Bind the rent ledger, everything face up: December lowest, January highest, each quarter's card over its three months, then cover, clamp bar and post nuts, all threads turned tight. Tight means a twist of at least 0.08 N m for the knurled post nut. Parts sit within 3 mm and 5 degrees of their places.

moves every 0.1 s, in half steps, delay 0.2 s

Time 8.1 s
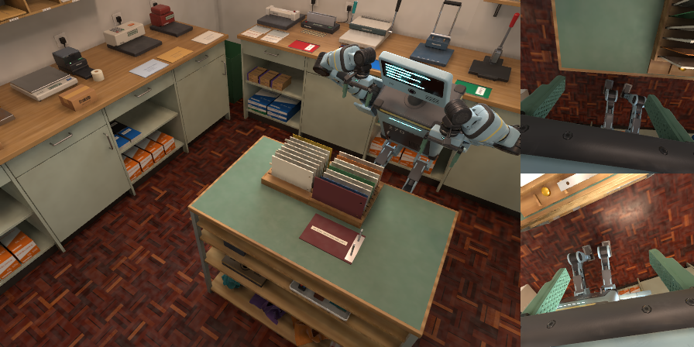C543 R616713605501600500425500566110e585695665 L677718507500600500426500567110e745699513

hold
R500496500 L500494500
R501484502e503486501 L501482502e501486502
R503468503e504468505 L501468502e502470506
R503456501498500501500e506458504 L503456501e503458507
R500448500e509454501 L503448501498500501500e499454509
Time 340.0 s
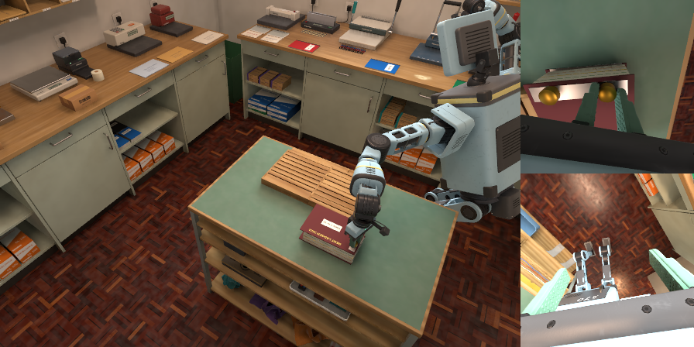C543 R750683674500600499585500552110e818664681 L593768442500600500417500445024e618711515

L499500503501612497500
L499500503501612497500e498496501
L499500503501610497500
L499500503501610497500
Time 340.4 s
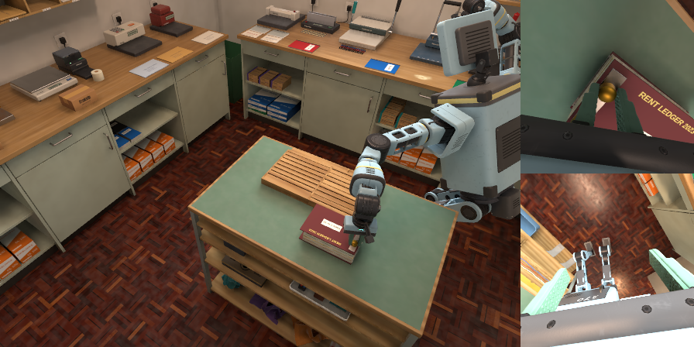C543 R750683674500600499585500552110e818664681 L593768442500600500403500525024e618711515

L501500502499610498500
L501500502500610500500
L501500502501612497500
L501500502501612497500
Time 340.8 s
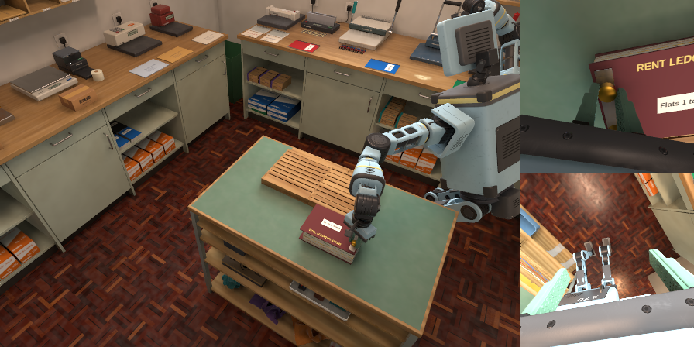C543 R750683674500600499585500552110e818664681 L593768442500600500453500588024e618711515

L501500502499610498500
L501500502500610500500e497494503
L501500502502610499500
L501500502501610497500
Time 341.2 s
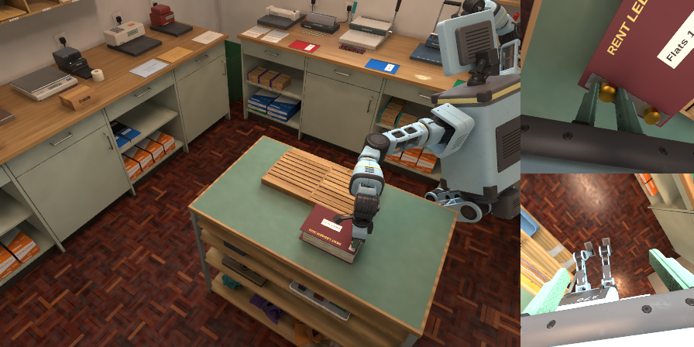C543 R750683674500600499585500552110e818664681 L593768442501600499534501594024e618711515

L501500502501610497500
L501500502502612499500
L500500500502604499510
L500500500501564497506
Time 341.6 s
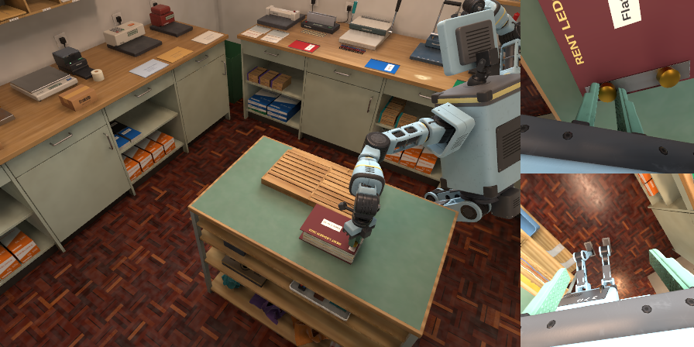C543 R750683674500600499585500552110e818664681 L593768442500600499592500539024e618710516

L500500500500522500500
L502500499500504500500
hold
hold
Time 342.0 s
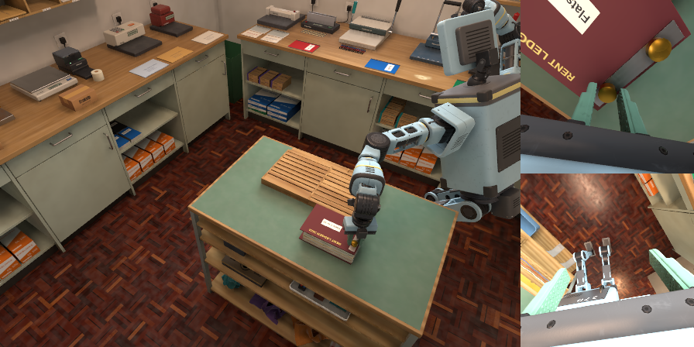C543 R750683674500600499585500552110e818664681 L593768442500600499600500500030e618711516

hold
L500500500500452500500
L500500500500406500500
L500500500498392501500
L500500500498390501500
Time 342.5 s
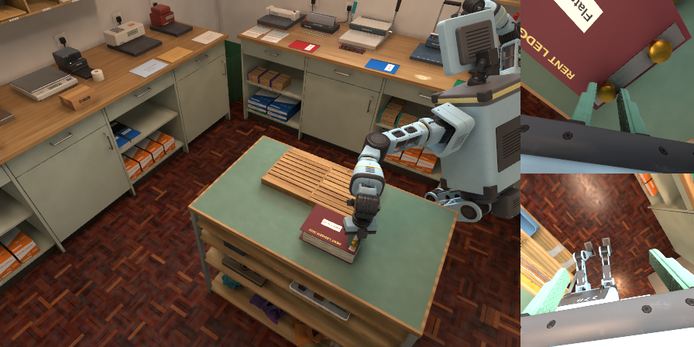C543 R750683674500600499585500552110e818664681 L593768442500600499599500514030e618711515

L498500501501390502500
L500500500501390502500
Re499500498 L500502500500390500500e502494499
L500500500500390500500
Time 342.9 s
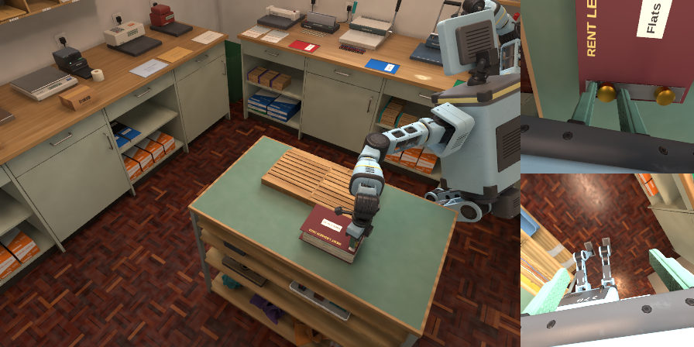C543 R750683674500600499585500552110e818664681 L593768443500600499557500582030e618711515

L500500500498388501500
L499500498498388501500
L498500501501390502500
L500500500501390502500
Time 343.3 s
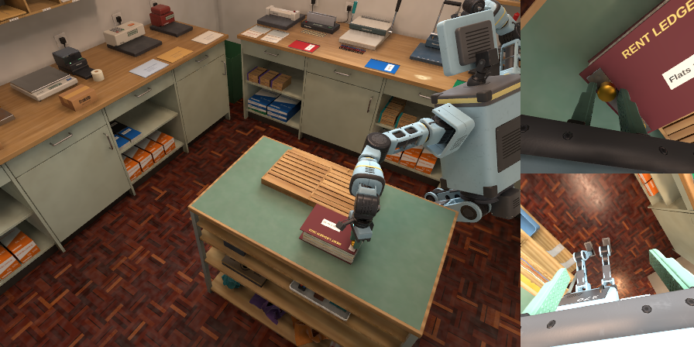C543 R750683674500600499585500552110e818664681 L593768442501600500477501597030e618710515

L500500500500390500500
L500500500500390500500
L500500500498390501500
L500500500498390501500
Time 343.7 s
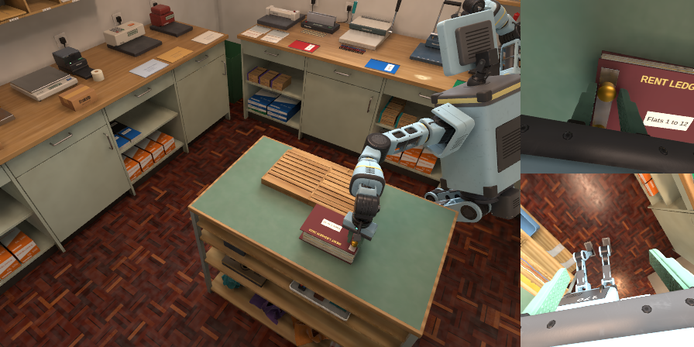C543 R750683674500600499585500552110e818664681 L593768442501600500413500549030e618711515

L500500500501390502500
L500500500501388502500
L500500500500388500500
L500500500498390501500
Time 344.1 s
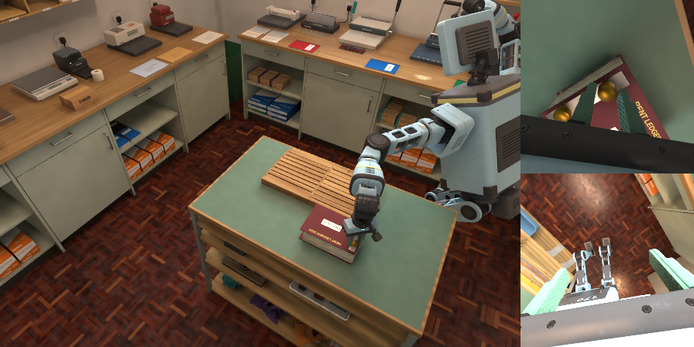C543 R750683674500600499585500552110e818664681 L593768442500600501405500469030e618711515

L500500500498390501500
L500500500500390500500
L500500500501390502500e498494501
Re497506503 L500500500499390503500
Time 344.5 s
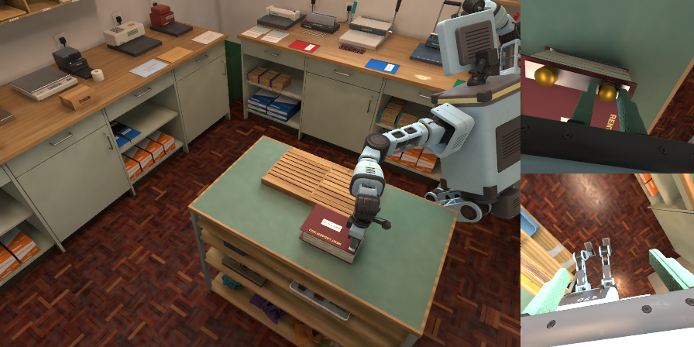C543 R750683674500600499585500552110e818664681 L593768442500600500460500409030e618712515

L500500500498390501500
L500500500500390500500
L500500500500390500500
L500500500500396500500
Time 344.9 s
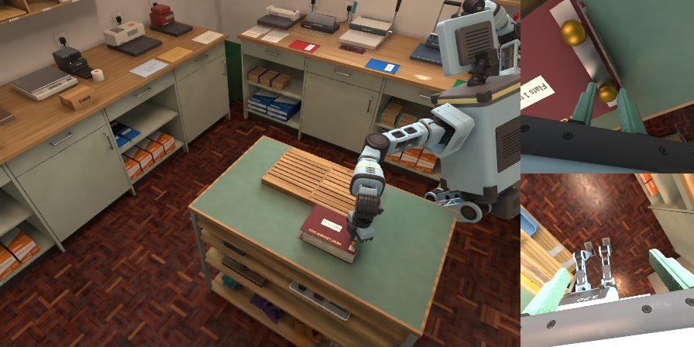C543 R750683674501600499585500552110e818665682 L593768442499600499540500408030e618711515

L500500500500434500500
hold
hold
L500500500498500501492
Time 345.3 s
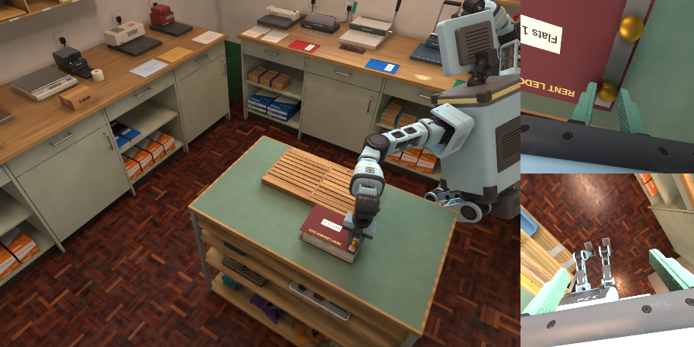C543 R750683674500600499585500552110e818665682 L593768442500600500589500455030e618712515

hold
L500500500500500500492
hold
L500500500500500500492
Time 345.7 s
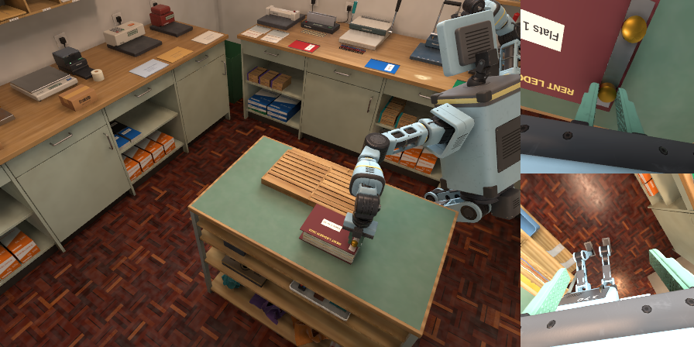C543 R750683674500600499585500552110e818665682 L593768442500600499590500457025e618712516

hold
hold
L500500500500548500500e499494498
L500500500502594499500
L500500500502608499500
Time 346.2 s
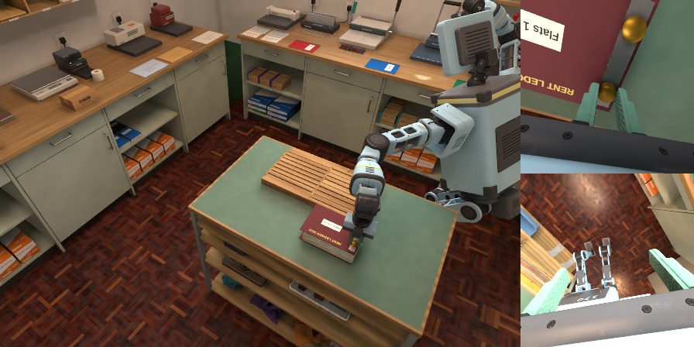C543 R750683674500600499585500552110e818665682 L593768442500600499590500457024e618712516

L500500500500610500500
L500500500500610500500
L498500501499610498500
L498500501499612498500
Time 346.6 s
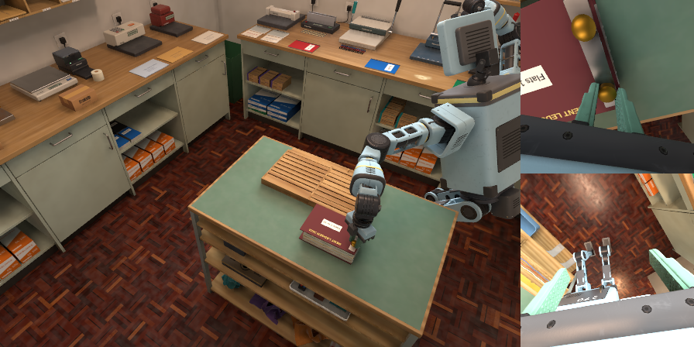C543 R750683674500600499585500552110e818664682 L593768442499600500536500407024e618711515

L498500501502612499500
L498500501502610499500
L498500501502610499500
L498500501502612499500
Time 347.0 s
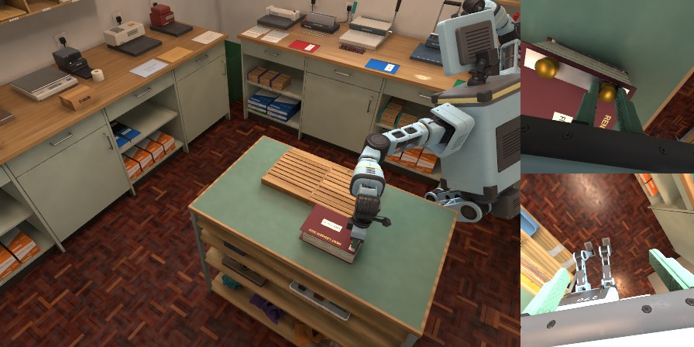C543 R750683674500600499585500552110e818664682 L593768442500600500455500411024e618711515

L498500501502612499500e499494498
L499500503501610497500
L499500503501610497500
L499500503501610497500
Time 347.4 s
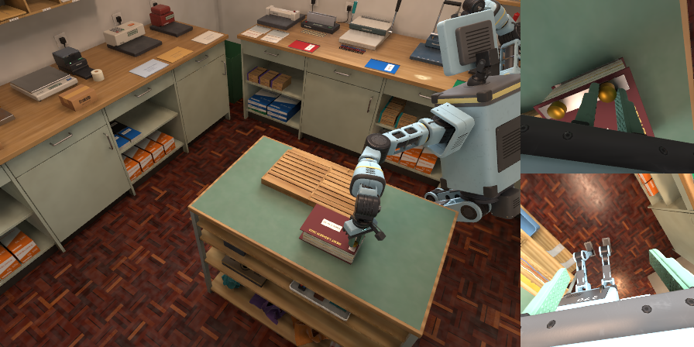C543 R750683674500600499585500552110e818664682 L593768442500600500404500474024e618711515

L499500503501612497500
L499500503501612497500
L501500502500610500500
L501500502500610500500
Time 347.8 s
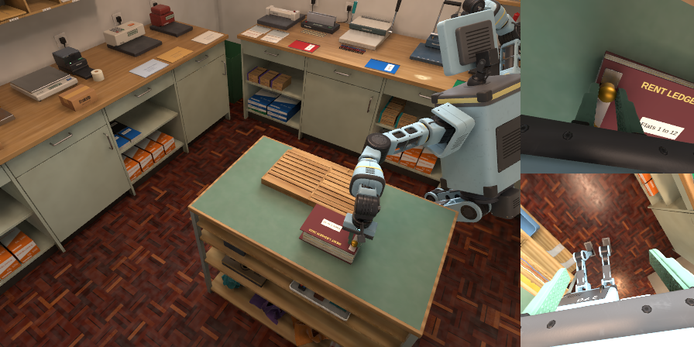C543 R750683674500600499585500552110e818664682 L593768442500600500415500553024e618711515

L501500502501610497500
L501500502501612497500
L501500502499612498500
Re499500498 L501500502499610498500e499492503
